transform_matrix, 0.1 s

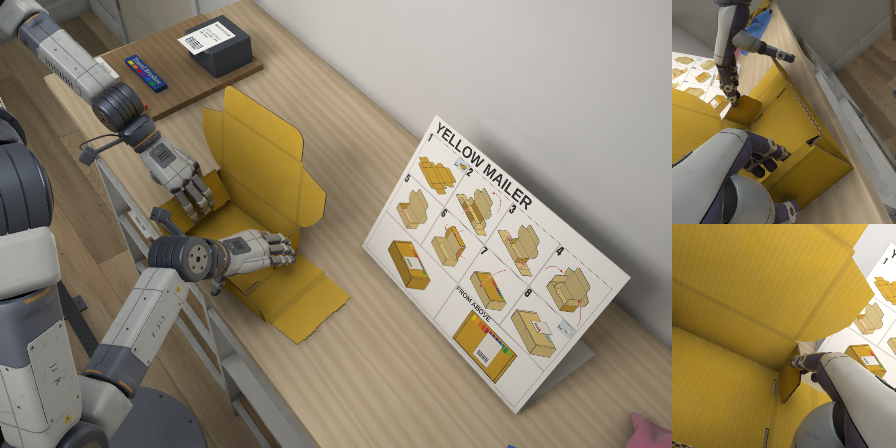R 384 -123 915, 14 14 -98, 99 1 14, 96, tips 12 -26 117, 23 121 117, 5 125 121, -14 122 116, -32 112 97. L 372 96 900, 19 -5 -98, -16 98 -8, 40, tips 12 -37 125, 27 -91 128, 4 -92 125, -13 -93 122, -18 -32 69. Base. Camera 73 -798 1907, 38 51 -77, 80 -60 0
right matrix: -0.031 0.990 0.137 0.384 0.990 0.012 0.139 -0.123 0.136 0.140 -0.981 0.915; gripper: 0.096; thumb: 0.012 -0.026 0.117; index: 0.023 0.121 0.117; middle: 0.005 0.125 0.121; ring: -0.014 0.122 0.116; little: -0.032 0.112 0.097
left matrix: -0.968 -0.165 0.190 0.372 -0.177 0.983 -0.050 0.096 -0.179 -0.082 -0.980 0.900; gripper: 0.040; thumb: 0.012 -0.037 0.125; index: 0.027 -0.091 0.128; middle: 0.004 -0.092 0.125; ring: -0.013 -0.093 0.122; little: -0.018 -0.032 0.069
base: 0.000 0.000 0.000

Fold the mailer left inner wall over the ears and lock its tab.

right matrix: -0.031 0.990 0.137 0.384 0.990 0.012 0.138 -0.123 0.135 0.140 -0.981 0.914; thumb: 0.012 -0.027 0.116; index: 0.023 0.122 0.117; middle: 0.005 0.126 0.121; little: -0.032 0.113 0.097
left matrix: -0.968 -0.166 0.190 0.373 -0.176 0.984 -0.038 0.098 -0.181 -0.071 -0.981 0.896; gripper: 0.025; thumb: 0.012 -0.039 0.125; index: 0.027 -0.085 0.129; little: -0.018 -0.032 0.068
